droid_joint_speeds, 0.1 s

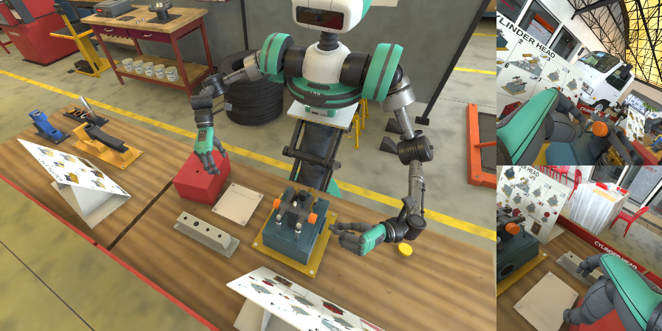R joints 52 58 -35 108 72 -72 30, 526 -205 1027, -7 29 -96, 98 22 0, 68, tips 15 4 125, 24 88 126, 6 87 125, -10 41 66, -21 39 59. L joints 24 37 -8 77 128 -53 -15, 574 227 989, 5 -99 -15, -97 -1 -26, 0, tips 13 -42 124, 18 -53 125, 7 -44 68, -10 -42 60, -22 -40 55. Torso joints 276. Base. Camera 963 234 1647, -55 -40 -73, -49 86 -10

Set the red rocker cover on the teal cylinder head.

[-0.36, 0.67, 0.23, 0.28, 0.14, 0.16, -0.22, 0.32, 0.000, 0.000, 0.000, 0.000, 0.000, 0.000, 0.000, 0.009, 0.000, 0.001, -0.010, -0.002, 0.000, 0.000, 0.000, 0.00, 0.00, 0.00, 0.00, 0.00, 0.00, 0.00, 1.00, 0.000, 0.000, 0.000, 0.000, 0.000, 0.000, 0.000, 0.000, 0.000, 0.000, 0.000, 0.000, 0.000, 0.000, 0.000, 0.000, 0.000, 0.000, 0.00]
